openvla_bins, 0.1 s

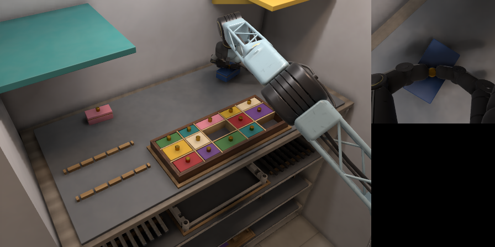R 190 -247 1355, 12 35 93, 97 14 -17, 9, tips 0 -19 156, 30 123 158, 0 13 159, -30 126 156. Camera 793, 0 -74 -67

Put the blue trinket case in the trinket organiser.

125 128 111 128 128 128 0 128 128 128 128 128 128 128 128 128 128 128 128
